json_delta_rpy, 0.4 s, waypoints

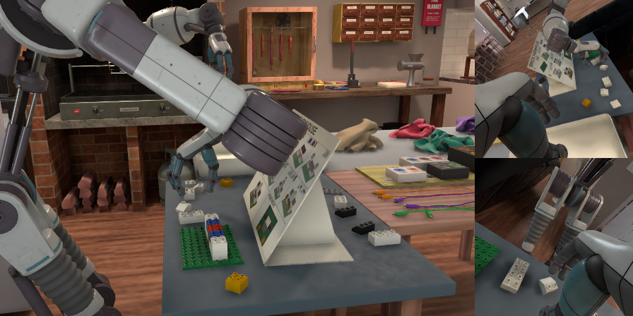R 345 -82 849, -1 -1 -100, -96 26 0, 56, tips 21 19 153, 34 96 155, 9 96 154. L 581 296 1107, 0 1 -100, -1 100 1, 46, tips 21 -25 153, 33 -91 155, 9 -91 154. Base. Camera -4 -1130 1224, 40 88 -26, 91 -42 -2

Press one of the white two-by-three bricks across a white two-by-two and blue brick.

{"right": {"position": {"x": 11.6, "y": 109.8, "z": -14.3}, "rotation": {"roll": 1.0, "pitch": -0.4, "yaw": -1.1}, "thumb": {"thumb_x": 0.1, "thumb_y": 0.2, "thumb_z": 0.0}, "index": {"index_x": -0.1, "index_y": 0.0, "index_z": 0.0}, "middle": {"middle_x": -0.1, "middle_y": 0.0, "middle_z": -0.1}}, "left": {"position": {"x": 0.2, "y": 0.5, "z": -0.7}, "rotation": {"roll": -0.1, "pitch": 0.0, "yaw": 0.0}, "thumb": {"thumb_x": 0.2, "thumb_y": -0.1, "thumb_z": 0.0}, "middle": {"middle_x": 0.0, "middle_y": 0.1, "middle_z": 0.0}}}
